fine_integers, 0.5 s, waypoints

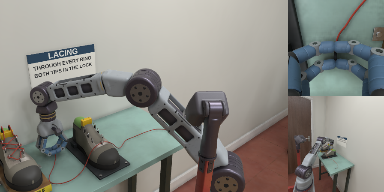R 783 472 15, -8 0 -100, -14 99 1, 0, tips 19 -7 127, 18 4 127, -18 6 131, -18 -8 131. Base. Camera -189 696 697, 76 -51 -41, -55 -84 2
78267,47191,1468,2207,-30529,-35,0,1864,-709,12696,1842,397,12673,-1842,586,13119,-1842,-781,13113,0,0,0

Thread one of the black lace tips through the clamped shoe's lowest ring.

81374,47664,117,2223,-30570,-46,139,1876,-1113,12910,1842,794,12893,-1842,189,12824,-1842,-377,12816,15,-3,1
